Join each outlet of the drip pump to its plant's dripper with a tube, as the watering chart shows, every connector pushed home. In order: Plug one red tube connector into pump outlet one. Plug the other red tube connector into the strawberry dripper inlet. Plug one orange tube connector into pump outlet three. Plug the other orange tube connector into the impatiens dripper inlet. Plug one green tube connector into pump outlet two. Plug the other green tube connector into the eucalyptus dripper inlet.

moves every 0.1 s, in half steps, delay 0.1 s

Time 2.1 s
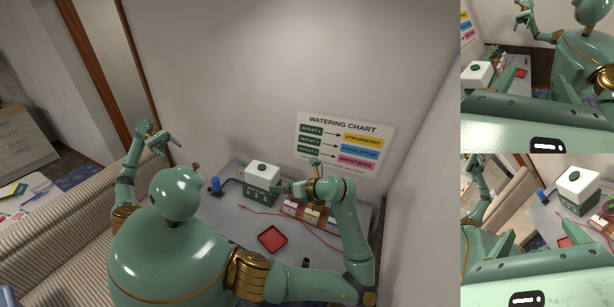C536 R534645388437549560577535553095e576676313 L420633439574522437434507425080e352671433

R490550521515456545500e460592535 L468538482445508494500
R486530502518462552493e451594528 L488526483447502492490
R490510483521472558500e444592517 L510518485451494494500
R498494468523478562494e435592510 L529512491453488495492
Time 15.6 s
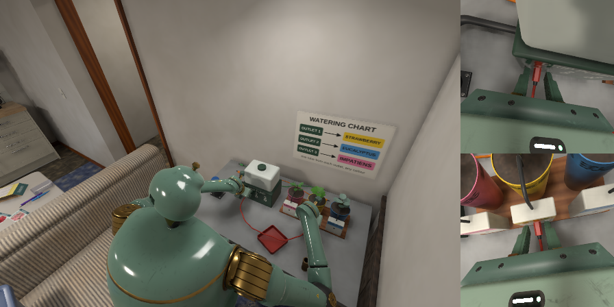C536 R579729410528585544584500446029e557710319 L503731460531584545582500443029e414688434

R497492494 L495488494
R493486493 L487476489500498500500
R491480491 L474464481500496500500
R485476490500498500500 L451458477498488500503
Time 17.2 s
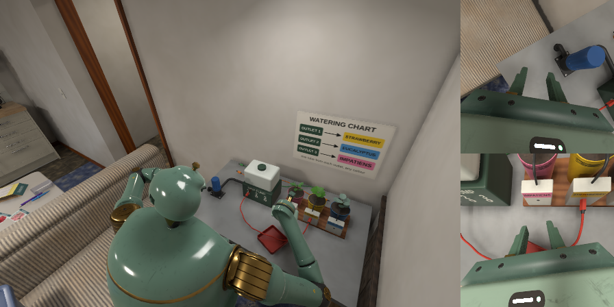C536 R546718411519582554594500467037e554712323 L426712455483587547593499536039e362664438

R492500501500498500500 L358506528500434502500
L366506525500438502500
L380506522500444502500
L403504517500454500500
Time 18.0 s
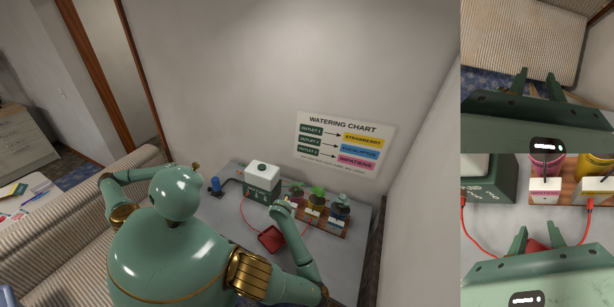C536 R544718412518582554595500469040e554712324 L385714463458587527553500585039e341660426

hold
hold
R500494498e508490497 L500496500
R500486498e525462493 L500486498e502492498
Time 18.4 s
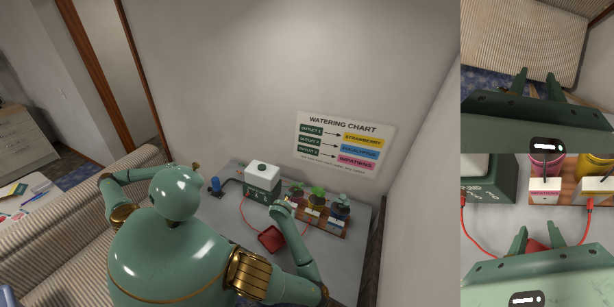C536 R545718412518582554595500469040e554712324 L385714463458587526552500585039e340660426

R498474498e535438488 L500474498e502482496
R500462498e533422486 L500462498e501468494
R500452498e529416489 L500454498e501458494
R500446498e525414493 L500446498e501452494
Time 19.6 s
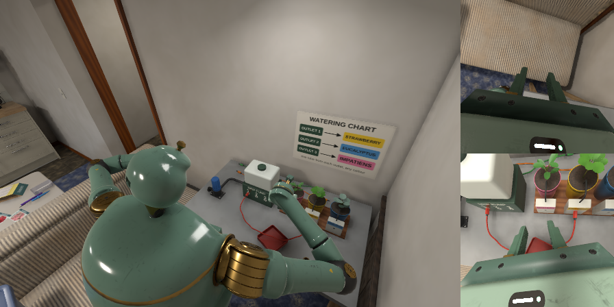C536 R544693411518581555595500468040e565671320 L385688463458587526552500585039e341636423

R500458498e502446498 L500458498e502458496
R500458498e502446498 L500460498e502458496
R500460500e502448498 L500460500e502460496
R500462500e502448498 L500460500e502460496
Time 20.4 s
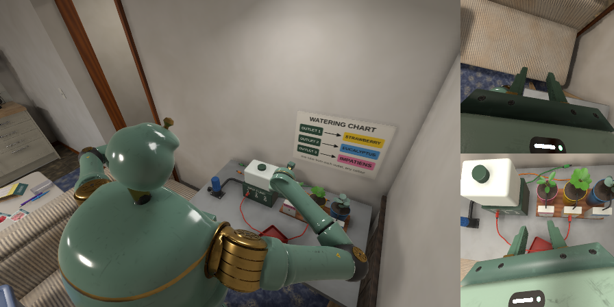C536 R544676412518582554595500468040e566648319 L385671463458587526552500585039e342619421

R500488500e504472498
Re504488498
hold
hold
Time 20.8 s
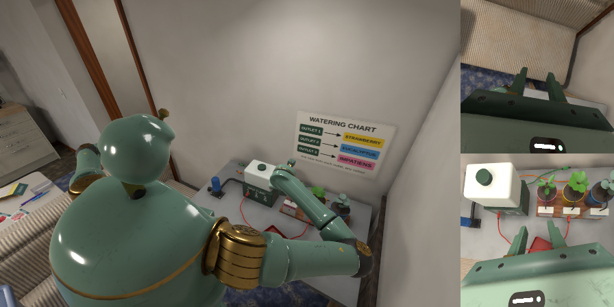C536 R545673412518582554595500468040e566642318 L385669463458587526552500585039e342615421

hold
R498506500502498502500 L498504504498498502500
R494514503504496504500 L499512510
R493530507511496507500 L498524516496494500500
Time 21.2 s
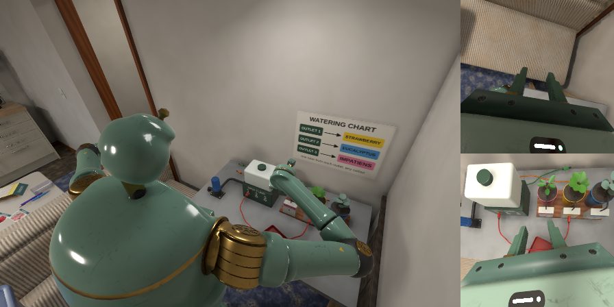C536 R544673412517582555595501469040e566642318 L385669463457587525552500586039e343615421

R491542511517496508500 L495538523496490500500
R489556513523498505500 L491552527494488499500
R485568512527500503500 L485562530494486499500
R478574505526502501500 L477568527496482496500
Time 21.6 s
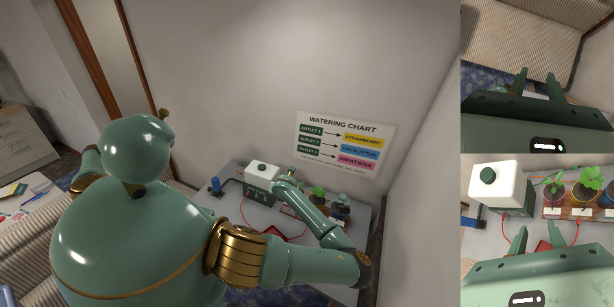C536 R542684414512574566595509472040e563650311 L383679469455588518545505589039e347621423

R471574495524506495500 L468570522499480494500
R464570482519516492500 L459570515501480494500
R458562471513526488500 L453568507504478496500
R461548458507536489500e421582479 L446564500506474497500
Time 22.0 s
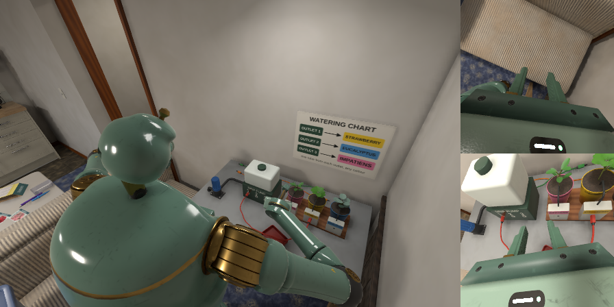C536 R536700413521564574593510466040e554663305 L376694473456589510532505595039e348627422

R466534448499542490500 L441560495508472499500
R473518439489546495500 L438554487506470501500
R480504434482546502500 L437548479504468504500
R492500428473542511500 L437540473504466504500
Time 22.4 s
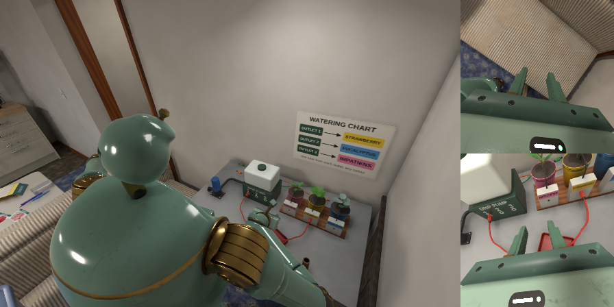C536 R530706401544565562580504440040e537677302 L364706471454589504510501599039e345630419

R501498423470536520500 L438534469502466504500
R508498429472528523500 L446526468500468504500
R511500438476520523500 L457516473498474504500
R513500456482514518500 L471510479498482504500
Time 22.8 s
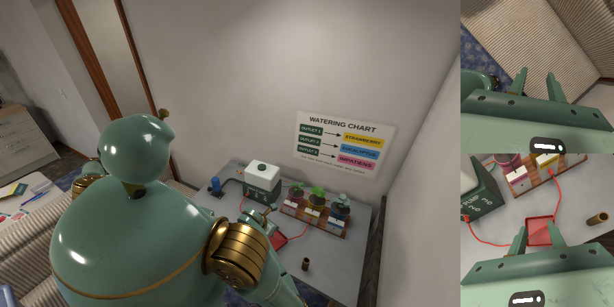C536 R530706386545581538564501423040e525682298 L351713465451587494486500599039e341631417

R511500471487510514500 L480506486500490502500
L491502493500496500500
R502498496
hold
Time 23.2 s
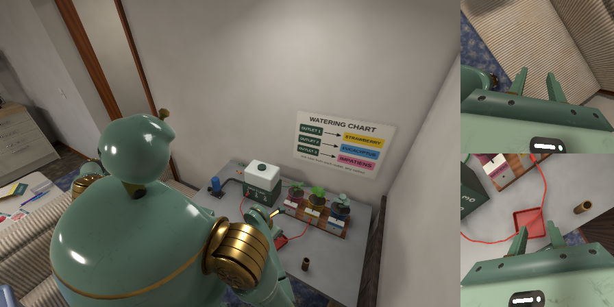C536 R532706381540587530559500419040e523683298 L348714463451587490480500598039e340631416

hold
hold
hold
B501500497
B504501489
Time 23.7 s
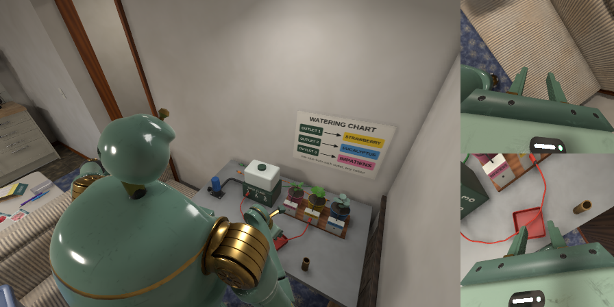C536 R532706381540587529559500419040e522683298 L348714463451587490480500598039e341631416

B509501477
B514502465
B518502454
B522503444
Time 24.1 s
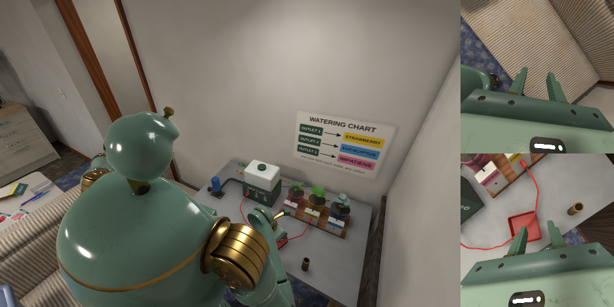C536 R537706378543587526552500415040e522683296 L360714474450587494488500599039e347631425

B525503436
B528503429
B530502424
B531503422
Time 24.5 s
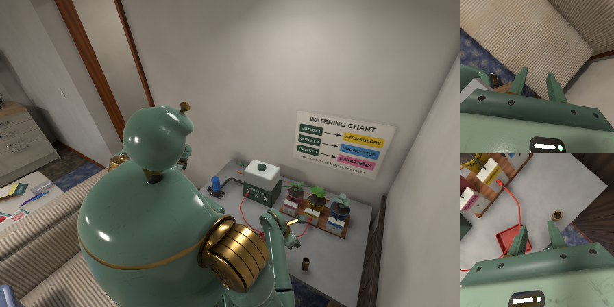C536 R550706368547587517535500406040e519683291 L395714496450587504507500600039e372631450

B532503420
B531503421
B529503426
B527503432
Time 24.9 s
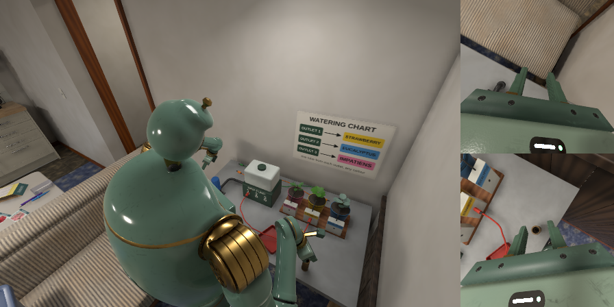C536 R564706351550587505510500400040e513683284 L447715515452587516532500595039e416631478

L498498498 B525502439
B521502449
B516502459
B512502470
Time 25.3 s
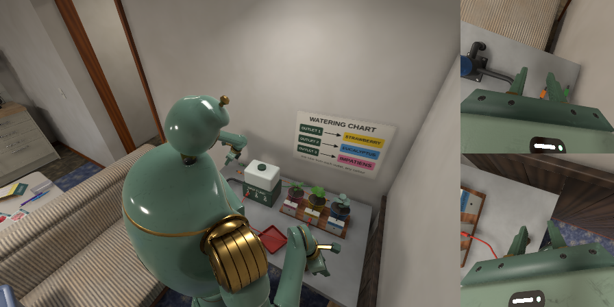C536 R570706341550587498495500400040e510683282 L477714519455586523546500589039e439631487

B507501482
hold
hold
hold
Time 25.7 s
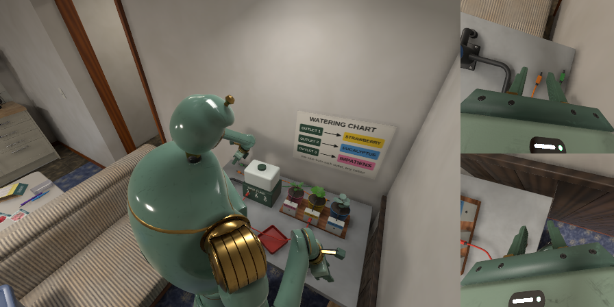C536 R571706337550587495491500400040e509683281 L487714520456586525550500587039e450631489

hold
hold
hold
hold
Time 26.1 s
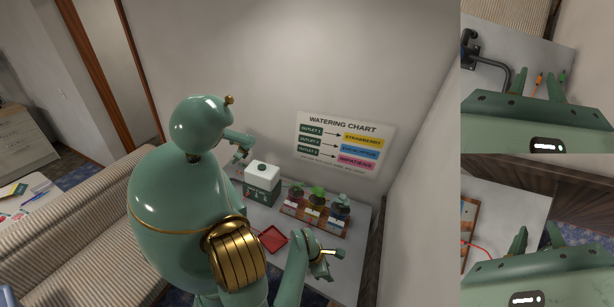C536 R571706337550587495491500400040e509683281 L486714520456587525550500587039e450631489

R498504498 L502512502
R496508496 L508530503500500500495
R491516495 L517554506
R489522493 L523570507500500500497
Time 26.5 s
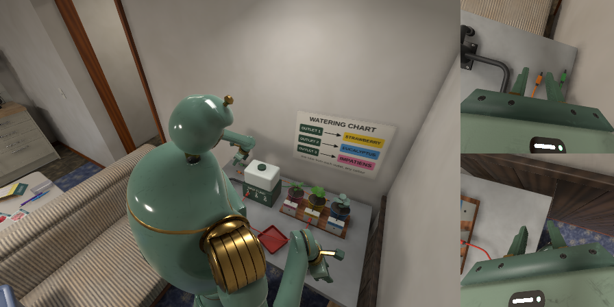C536 R570708336550587495491500400040e508683279 L488721521456586525549500587034e454635488

R487526491 L523578507
R487524491 L521576510502498498500
R487524491 L515566508
R487524491 L505552506
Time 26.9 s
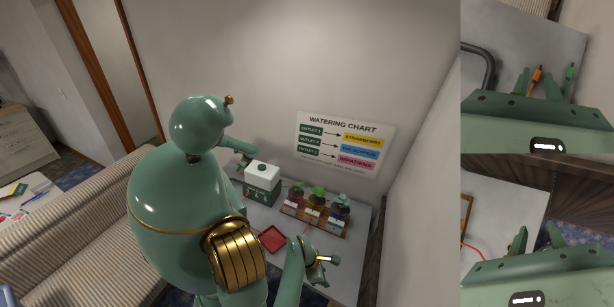C536 R567713335550587495491500400040e507681275 L492737522456587524548500588031e466646481

R489518493 L500534504
R493512495 L498520502
hold
hold
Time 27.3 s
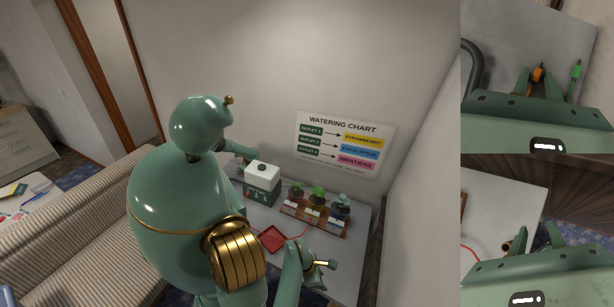C536 R566716334550586495491500400040e506681272 L492741523456587524548500588031e469650477

hold
L498504500
L496504500500500500469
hold
hold
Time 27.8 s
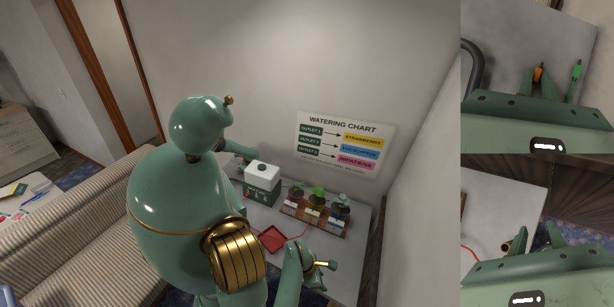C536 R566716334550587495491500400040e506681272 L492741523456587524548500588014e469650477

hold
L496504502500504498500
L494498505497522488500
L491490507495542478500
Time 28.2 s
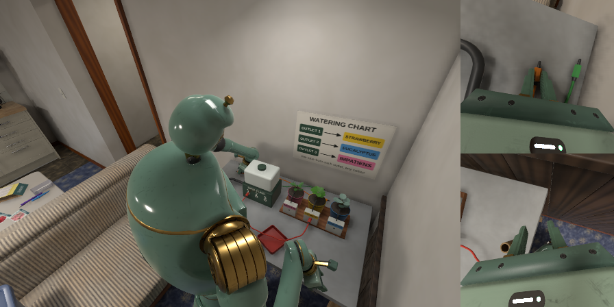C536 R566716334550587495491500400040e506681272 L492741523458587525551499586014e468649478

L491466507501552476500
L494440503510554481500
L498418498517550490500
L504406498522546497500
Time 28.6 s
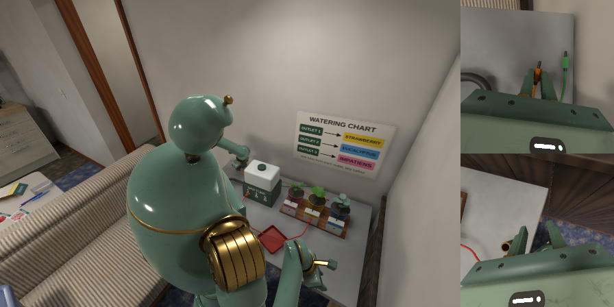C536 R566716334550587495491500400040e506681272 L490730524485589542580486558015e444636488

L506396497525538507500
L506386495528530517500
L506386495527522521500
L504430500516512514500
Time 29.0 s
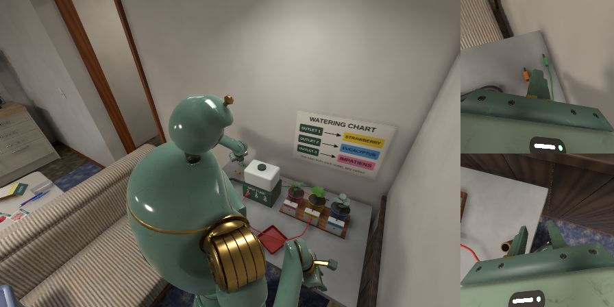C536 R566716334550587495491500400040e506681272 L492710523490580559592485536000e437628490

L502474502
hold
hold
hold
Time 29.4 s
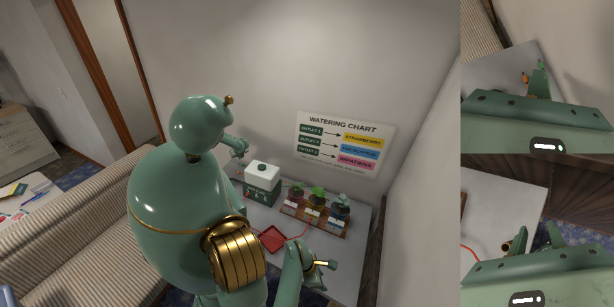C536 R566716334550587495491500400040e506681272 L492704523489577563594487533000e436626490

L498510500498492500514
L496522502494480501500
L493542505490464499500
L491556505486452500510
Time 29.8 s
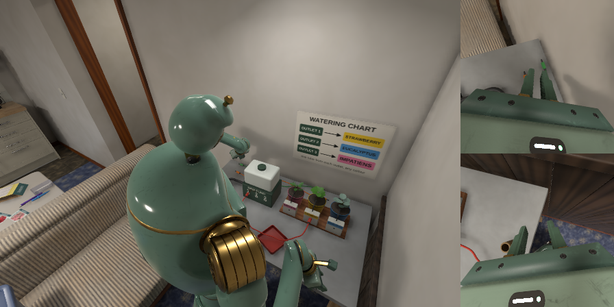C536 R566716334550587495491500400040e506681272 L491708524482579559590488542014e438628490

L489564505484446500500
L491566505482444500507
L494566501484448500500
L500566496488456499500
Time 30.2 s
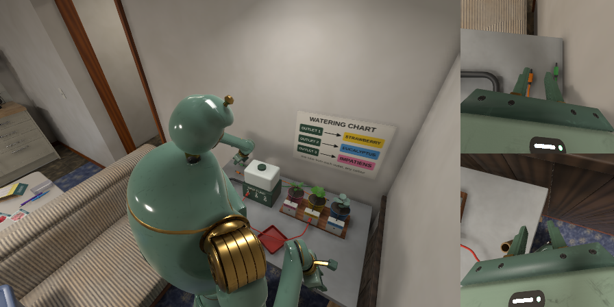C536 R566716334550587495491500400040e506681272 L489724525461585535563497578031e453638487

L503564492492472499500
L507560489496488498500
L503550492
L498540496502500500500
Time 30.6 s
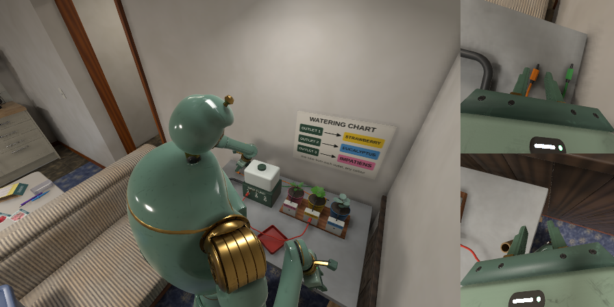C536 R566716334550587495491500400040e506681272 L490736523457587525551500586031e461645482

L496528500
L498518502
hold
hold
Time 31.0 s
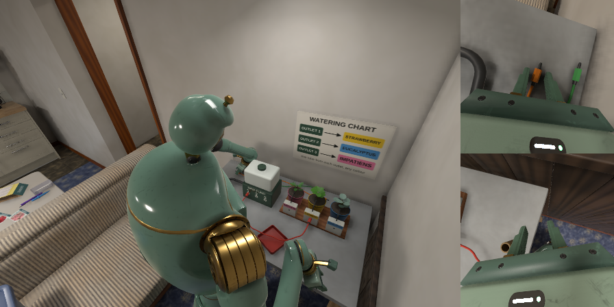C536 R566716334550587495491500400040e506681272 L489741523457587526551500586031e464650479

hold
hold
L500500498
L500502496498500500469
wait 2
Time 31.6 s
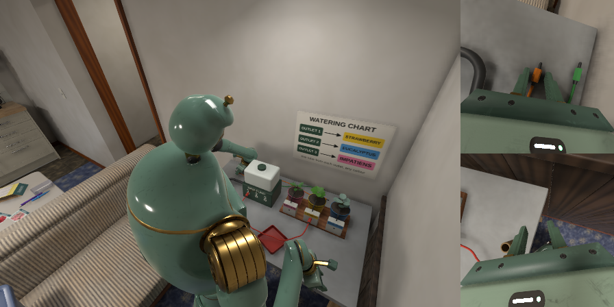C536 R566716334550587495491500400040e506681272 L489741523457587526551500586020e464650479

hold
L500500500500504498500
L498492502501524488500
L496480502501546478500
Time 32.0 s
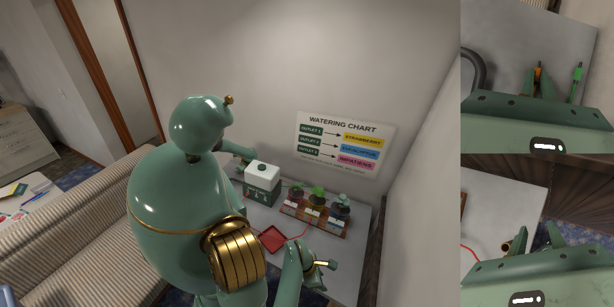C536 R566716334550587495491500400040e506681272 L489741523458587526552500585014e464650479

L494458503507554477500
L494438501512552484500
L500418500519546494500
L504406498524540501500
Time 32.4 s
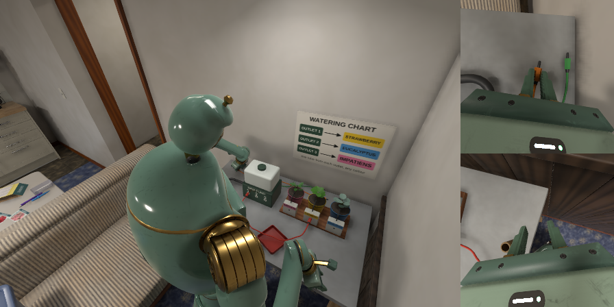C536 R566716334550587495491500400040e506681272 L489733524482589542578487561014e445639487

L506394495525532509500
L506384495526526517500
L510374497527522523500
L510368499525516527500
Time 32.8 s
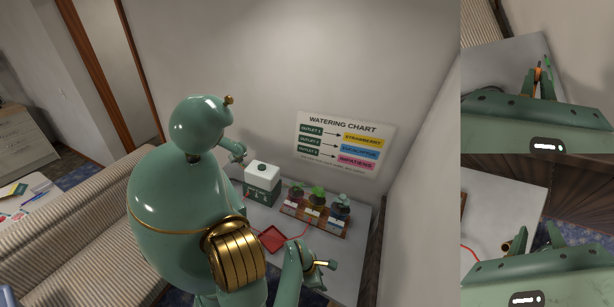C536 R566716334550587495491500400040e506681272 L490711522490579560591483537014e435629490

L512358501521514528500
L514356498515512526500e501468506
L516356498509514523500e503464506
L522360495504516520500
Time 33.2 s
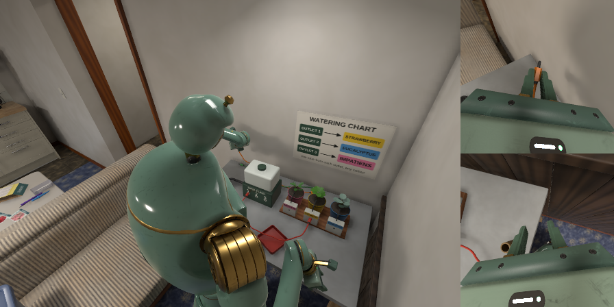C536 R566716334550587495491500400040e506680272 L493679522484567573597498523014e434620491

L527372491500520514500
L539384485495526511500
L556396479497532506500
L573408471498538502500
